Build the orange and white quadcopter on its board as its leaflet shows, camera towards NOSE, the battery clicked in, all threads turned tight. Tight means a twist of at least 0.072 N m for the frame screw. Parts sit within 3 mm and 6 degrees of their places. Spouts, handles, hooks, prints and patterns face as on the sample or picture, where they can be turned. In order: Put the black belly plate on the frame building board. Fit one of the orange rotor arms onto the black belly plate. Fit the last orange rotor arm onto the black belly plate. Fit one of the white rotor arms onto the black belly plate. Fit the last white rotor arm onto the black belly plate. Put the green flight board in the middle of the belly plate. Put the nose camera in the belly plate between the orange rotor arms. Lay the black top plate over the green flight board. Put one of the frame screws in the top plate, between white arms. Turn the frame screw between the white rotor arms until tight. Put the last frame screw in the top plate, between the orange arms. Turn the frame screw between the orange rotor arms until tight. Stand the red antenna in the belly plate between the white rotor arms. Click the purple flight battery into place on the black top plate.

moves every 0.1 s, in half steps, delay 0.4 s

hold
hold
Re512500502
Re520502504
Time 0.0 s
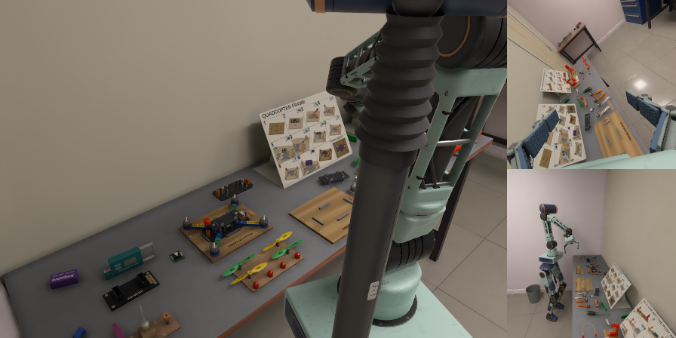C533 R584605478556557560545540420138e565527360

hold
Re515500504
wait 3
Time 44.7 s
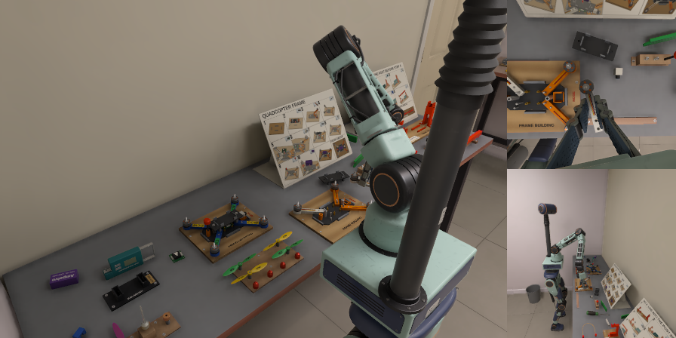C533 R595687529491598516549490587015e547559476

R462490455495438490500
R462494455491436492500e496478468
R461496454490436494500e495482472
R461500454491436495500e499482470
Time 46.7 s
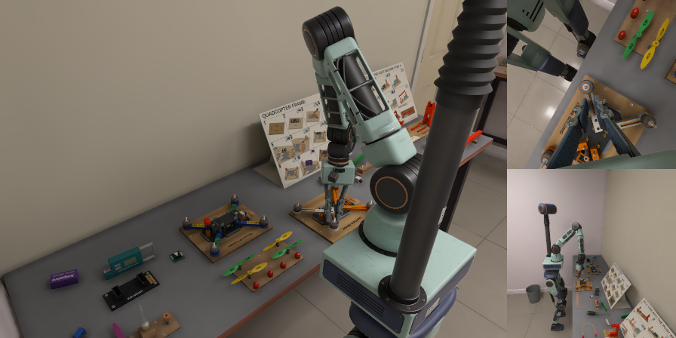C533 R560696485497598482400499509015e540550462

R500506500500498500500
R500508500
R500506500
R500506500
R500508500
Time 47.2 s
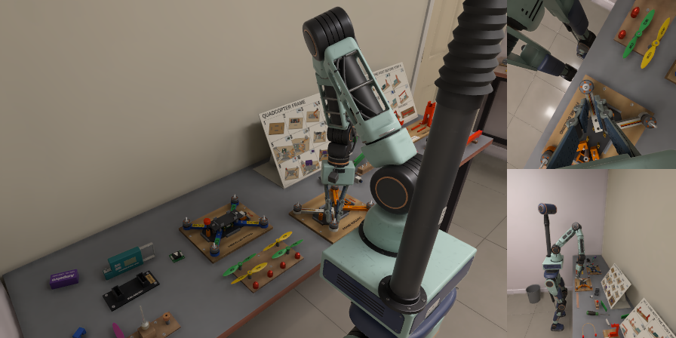C533 R560697485498598482400499508015e540550462

R502510501
R502510501
R500508500
R498508499
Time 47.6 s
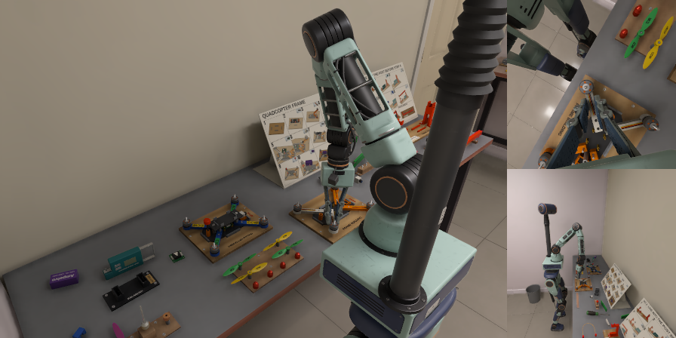C533 R560698485498598482400499508015e540551464

R500510500
R500510500
R499508502
R500508500
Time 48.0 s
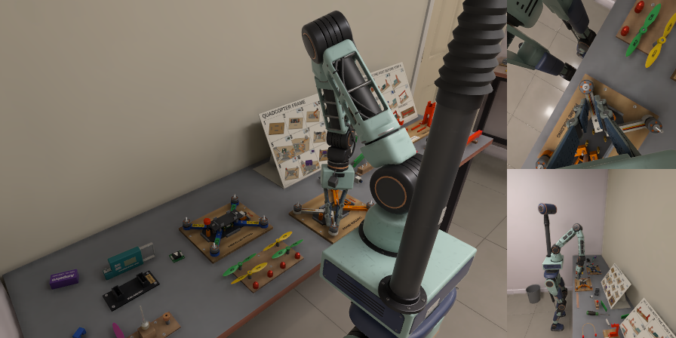C533 R560700485498598482400499508015e540553465

R500506500
hold
hold
R500500500500500500510
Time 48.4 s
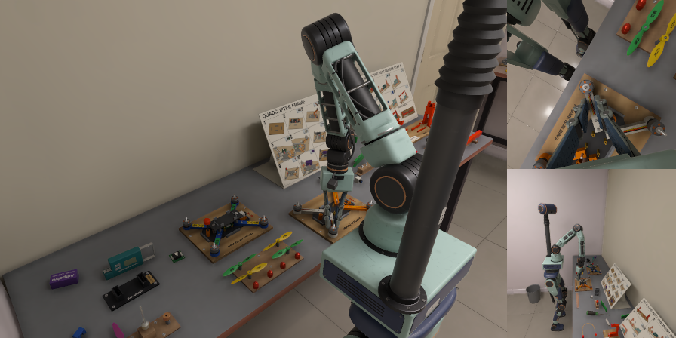C533 R560702485497598482400499508015e540554467

hold
hold
hold
R500492500
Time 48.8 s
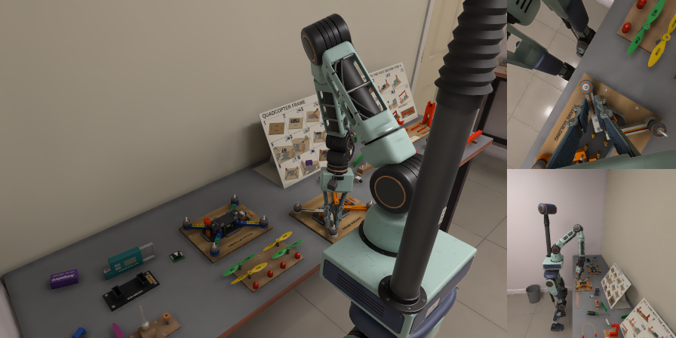C533 R560703485498598482400499508017e540554467

R500478500
R496454499500500500513
R487428497503502500500
R465418492507506501500
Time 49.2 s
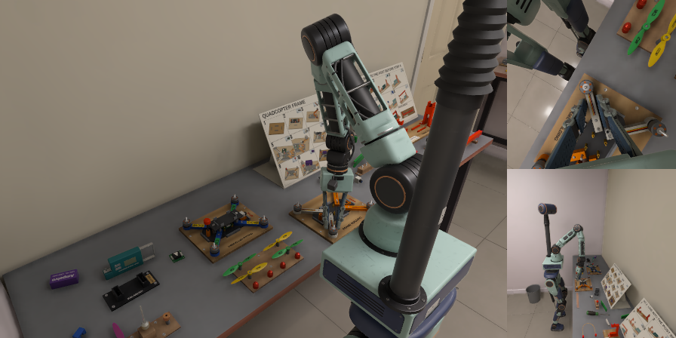C533 R560702485497598482400499508025e540554467

R434422486513510500500
R406442481516514500500
R390464478518520500500
R384482475517524501500
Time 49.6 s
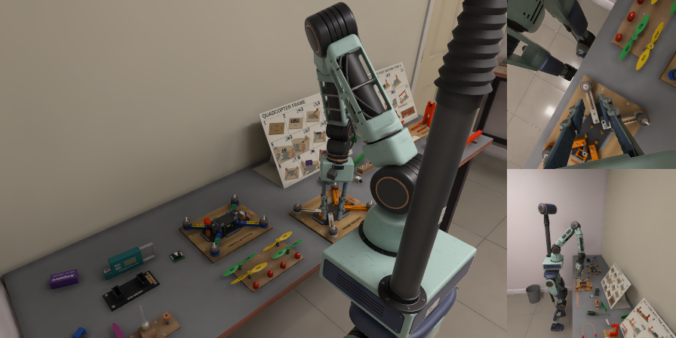C533 R557688484497599485401498510038e542544453

R382492476516528506500e473496430
R383498477513530509500
R383500474511530512500
R382500476508528515500
